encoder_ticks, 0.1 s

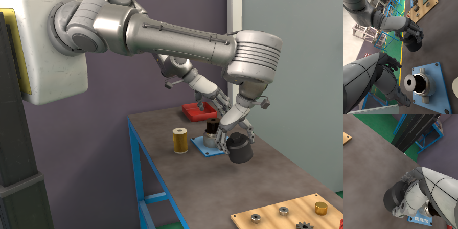R joints 41 72 -63 110 94 -66 -101, 505 -374 92, 30 -9 -95, -70 66 -28, 75, tips 11 6 134, 25 96 135, 7 99 135, -11 95 131. L joints 99 11 -129 84 -4 -14 96, 597 -193 147, 38 3 -92, -7 100 0, 94, tips 10 4 134, 25 -106 136, 6 -107 135, -11 -107 131. Torso joints 797. Base. Camera -409 -979 624, 66 66 -35, 69 -72 -6
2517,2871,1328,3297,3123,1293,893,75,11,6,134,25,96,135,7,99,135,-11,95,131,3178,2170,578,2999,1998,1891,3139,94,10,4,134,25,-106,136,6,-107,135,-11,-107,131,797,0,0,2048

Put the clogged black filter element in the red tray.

2517,2871,1328,3298,3123,1293,894,60,10,41,129,23,78,134,7,90,134,-10,91,131,3178,2170,578,3000,1998,1890,3139,94,10,4,134,25,-107,136,6,-107,135,-11,-107,131,797,0,0,2048
